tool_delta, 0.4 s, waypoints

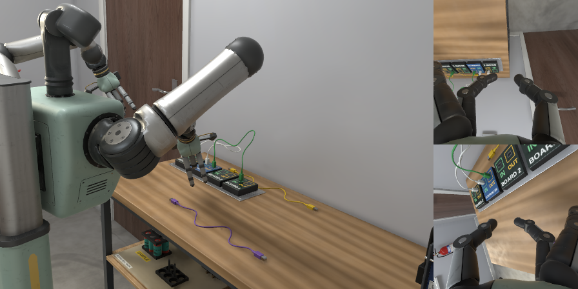R -68 513 1433, 9 75 66, 29 61 -74, 30, tips 0 -25 145, 23 102 129, 0 23 146, -23 103 129. L -359 387 1639, 37 90 23, -52 0 85, 29, tips 0 24 145, 23 -103 129, 0 -23 147, -23 -103 129. Base. Camera 1427, 1 30 95, 100 -4 0

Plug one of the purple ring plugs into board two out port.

R482533480507485424499t500500500i500501500m500500500r500500500 L499499500500500500501t500499500i500500501m500501500r500499500 B500500500
